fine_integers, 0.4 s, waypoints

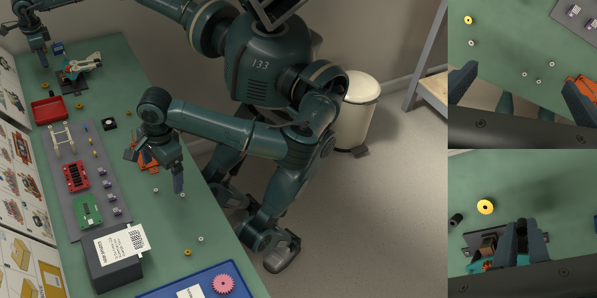R 464 -599 888, -5 2 -100, -29 -96 0, 14. L 508 134 991, 0 0 -100, 0 -100 0, 110. Base. Camera 899 772 1839, -47 -51 -72, -75 66 2
46360,-59949,88766,-30968,4537,891,1394,50777,13416,99056,-31412,-10,-21,11000,0,0,0

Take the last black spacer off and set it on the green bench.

47077,-60255,84273,-30968,4536,891,895,50761,13402,99067,-31416,-10,-9,11000,2,0,-1
